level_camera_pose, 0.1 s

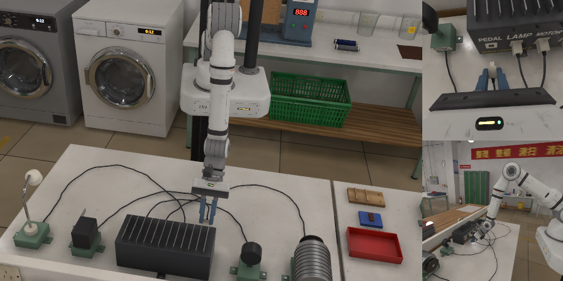R 40 948 958, -10 78 -62, -99 0 16, 19. Camera 998, 3 56 82, 100 -6 0
R510737490490578438401500516019

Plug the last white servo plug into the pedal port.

R510738486490578438401500516000
